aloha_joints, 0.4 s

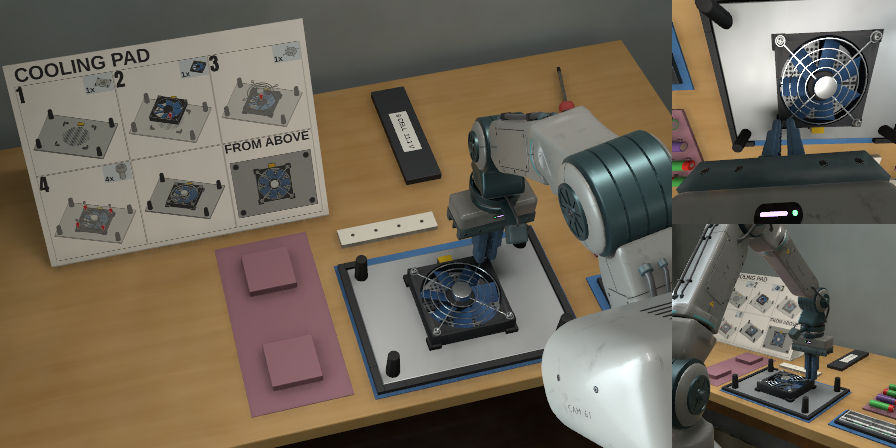R joints -35 37 -16 98 12 46 -7, 548 211 46, 1 -1 -100, -36 93 -1, 7. Torso joints 453. Base. Camera -353 355 1181, 64 5 -77, 7 -100 -1
[-0.611, 0.645, -0.274, 1.713, 0.216, 0.810, -0.125, 0.07, 0.453, 0.000, 0.000, 0.000]

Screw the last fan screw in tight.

[-0.772, 0.688, -0.509, 1.713, 0.423, 0.847, 0.635, 0.00, 0.453, 0.000, 0.000, 0.000]
